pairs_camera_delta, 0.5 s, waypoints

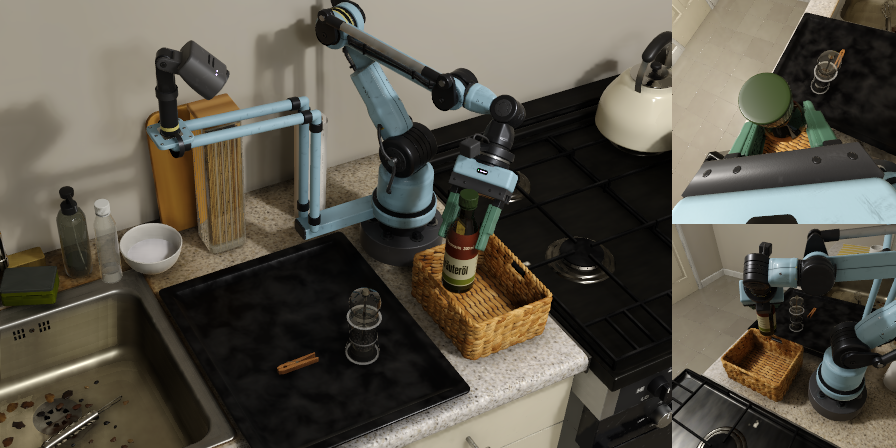R 205 20 1808, -34 94 0, -88 -32 35, 54. Camera 1383, 2 -77 -64

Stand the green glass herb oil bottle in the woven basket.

position x=+40 y=+9 z=+1 rotation rx=+0.3 ry=-7.6 rz=-6.3 grip=-10
